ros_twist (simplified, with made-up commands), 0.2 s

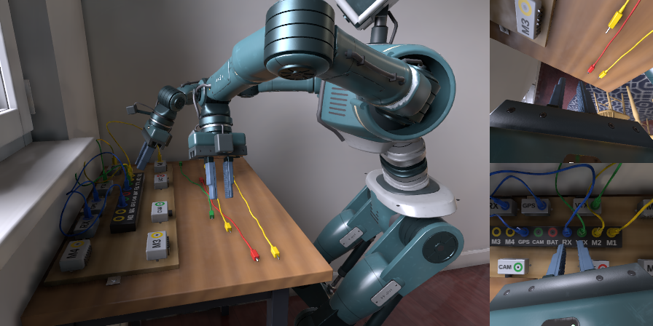R 659 -33 865, 46 15 -88, 44 -89 8, 23. L 401 251 896, -9 41 -91, -89 -44 -11, 23. Base. Camera 342 861 1155, 2 -95 -30, -100 -2 0

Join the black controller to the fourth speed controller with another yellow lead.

right_twist: {linear: {x: -0.077, y: -0.117, z: 0.055}, angular: {x: -0.44, y: 0.25, z: 0.53}}
right_gripper: {position: 0.023}
left_twist: {linear: {x: 0.007, y: -0.074, z: -0.026}, angular: {x: 0.04, y: 0.08, z: 0.00}}
left_gripper: {position: 0.023}
cmd_vel: {linear: {x: 0.000, y: 0.000}, angular: {z: 0.00}}
